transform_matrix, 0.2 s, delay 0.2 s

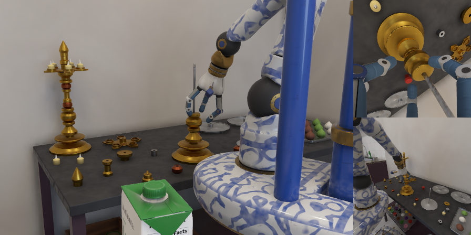R 371 -139 161, 39 0 -92, 92 0 39, 58, tips 0 -37 147, 32 19 147, -32 19 147. Base. Camera -339 850 443, 62 -75 -24, -77 -64 0
matrix: -0.001 0.920 0.392 0.371 1.000 0.001 -0.001 -0.139 -0.001 0.392 -0.920 0.161; gripper: 0.058; thumb: 0.000 -0.037 0.147; index: 0.032 0.019 0.147; middle: -0.032 0.019 0.147
base: 0.000 0.000 0.000

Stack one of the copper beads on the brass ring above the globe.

matrix: 0.276 0.915 0.294 0.305 0.961 -0.262 -0.084 -0.164 0.000 0.306 -0.952 0.185; gripper: 0.048; thumb: 0.000 -0.032 0.147; index: 0.029 0.016 0.146; middle: -0.028 0.016 0.147
